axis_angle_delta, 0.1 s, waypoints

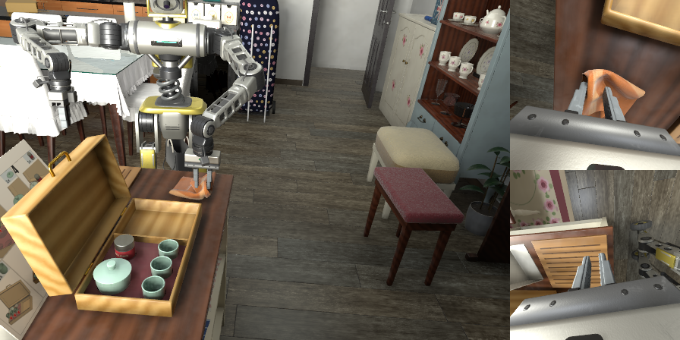R 351 -331 182, 10 0 -99, -99 0 -10, 16. L 540 154 53, 0 -1 -100, -12 -99 1, 30. Base. Camera 1645 204 726, -87 10 -48, 8 100 6

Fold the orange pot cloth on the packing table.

right position: -0.1 0.0 0.0; rotation: -0.25 -0.84 -0.48 0.3
left position: -0.1 0.0 1.5; rotation: 0.16 -0.70 0.70 0.1
base: 0.0 0.0 0.0
